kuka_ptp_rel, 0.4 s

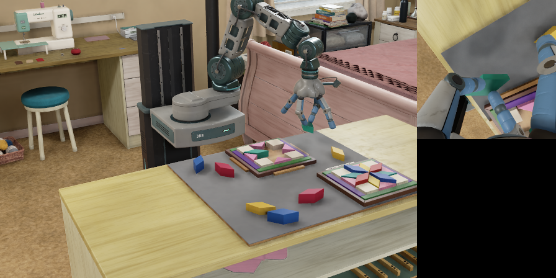R joints -95 66 13 111 0 55 102, 352 337 94, 0 0 -100, 29 -96 0, 14, tips 0 -16 157, 107 0 151, 0 17 158, -114 0 147. Torso joints 591. Base. Camera 1927 -815 825, -83 40 -38, 44 90 -3

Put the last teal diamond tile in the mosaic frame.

PTP_REL {A1 5.41, A2 6.19, A3 -1.74, A4 2.23, A5 0.18, A6 -0.41, A7 -43.09}
GRIP(0.0)
SET_index({index_x 3.1, index_y 0.0, index_z -2.6})
SET_ring({ring_x 1.8, ring_y 0.0, ring_z 1.1})
